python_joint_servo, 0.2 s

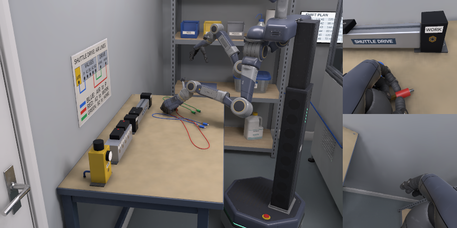R joints -50 59 41 95 -42 -97 -10, 545 -62 226, 0 0 -100, 100 0 0, 96, tips 15 -12 123, 21 106 124, 4 106 125, -13 107 122, -28 104 102. L joints 85 29 -87 96 10 -55 70, 526 336 -1, 36 -31 -88, -64 -76 1, 0, tips 17 -36 105, 18 -59 107, 7 -44 66, -10 -41 59, -22 -41 53. Torso joints 628. Base. Camera -454 1845 725, 50 -78 -38, -84 -54 0
right.servo_j([-0.870, 1.023, 0.715, 1.657, -0.732, -1.696, -0.181])
right.gripper.move(0.096)
right.move_thumb(0.015, -0.012, 0.123)
right.move_index(0.021, 0.106, 0.124)
right.move_middle(0.004, 0.106, 0.125)
right.move_ring(-0.013, 0.107, 0.122)
right.move_little(-0.028, 0.104, 0.102)
left.servo_j([1.488, 0.510, -1.526, 1.669, 0.170, -0.959, 1.223])
left.gripper.move(0.000)
left.move_thumb(0.017, -0.036, 0.105)
left.move_index(0.018, -0.059, 0.107)
left.move_middle(0.007, -0.044, 0.066)
left.move_ring(-0.010, -0.041, 0.059)
left.move_little(-0.022, -0.041, 0.053)
torso.move(0.628)
base.move(0.000, 0.000, 0.000)

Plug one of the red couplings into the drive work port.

left.servo_j([1.484, 0.515, -1.519, 1.678, 0.176, -0.971, 1.222])
left.move_thumb(0.019, -0.048, 0.099)
left.move_index(0.020, -0.048, 0.101)
left.move_middle(0.007, -0.044, 0.064)
left.move_ring(-0.010, -0.041, 0.057)
left.move_little(-0.021, -0.041, 0.052)
